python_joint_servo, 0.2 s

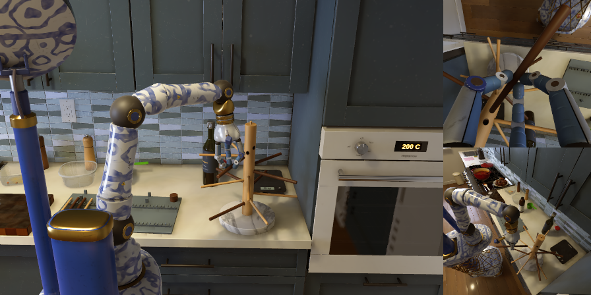R joints 26 7 -24 88 -4 82 -116, 320 -326 308, -5 -13 -99, 38 91 -14, 10, tips 0 -15 147, 8 8 145, -9 8 145. Torso joints 575. Base. Camera -969 -372 906, 92 5 -38, 6 -100 1
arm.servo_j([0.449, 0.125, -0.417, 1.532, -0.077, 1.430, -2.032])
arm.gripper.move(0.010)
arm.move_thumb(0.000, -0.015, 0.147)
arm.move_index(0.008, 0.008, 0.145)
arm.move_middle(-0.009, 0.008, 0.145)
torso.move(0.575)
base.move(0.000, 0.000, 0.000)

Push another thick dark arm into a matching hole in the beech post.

arm.servo_j([0.450, 0.134, -0.418, 1.525, -0.079, 1.421, -2.032])
arm.gripper.move(0.000)
arm.move_thumb(0.000, -0.008, 0.144)
arm.move_index(0.006, 0.003, 0.143)
arm.move_middle(-0.007, 0.004, 0.143)
